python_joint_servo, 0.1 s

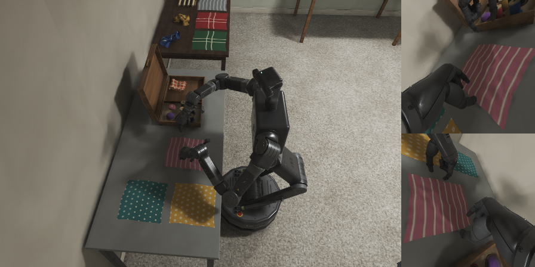R joints 65 39 -63 102 67 -66 6, 501 -93 921, 0 -1 -100, 64 77 0, 23, tips 15 20 124, 15 74 126, 6 43 74, -10 40 66, -21 39 59. L joints 35 31 -36 116 39 -80 15, 460 108 878, 3 -3 -100, -83 55 -4, 23, tips 15 -20 125, 15 -73 126, 7 -43 74, -10 -40 66, -21 -39 59. Torso joints 291. Base. Camera 286 1060 2336, 6 -62 -78, -100 -7 -2
right.servo_j([1.135, 0.685, -1.094, 1.788, 1.167, -1.154, 0.109])
right.gripper.move(0.023)
right.move_thumb(0.015, 0.020, 0.124)
right.move_index(0.015, 0.074, 0.126)
right.move_middle(0.006, 0.043, 0.074)
right.move_ring(-0.010, 0.040, 0.066)
right.move_little(-0.021, 0.039, 0.059)
left.servo_j([0.604, 0.544, -0.620, 2.020, 0.685, -1.404, 0.259])
left.gripper.move(0.023)
left.move_thumb(0.015, -0.020, 0.125)
left.move_index(0.015, -0.073, 0.126)
left.move_middle(0.007, -0.043, 0.074)
left.move_ring(-0.010, -0.040, 0.066)
left.move_little(-0.021, -0.039, 0.059)
torso.move(0.291)
base.move(0.000, 0.000, 0.000)

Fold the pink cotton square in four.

right.servo_j([1.135, 0.686, -1.094, 1.789, 1.168, -1.154, 0.109])
left.servo_j([0.642, 0.511, -0.636, 1.988, 0.652, -1.459, 0.302])
left.move_thumb(0.015, -0.019, 0.125)
left.move_index(0.015, -0.074, 0.126)
left.move_ring(-0.010, -0.040, 0.067)
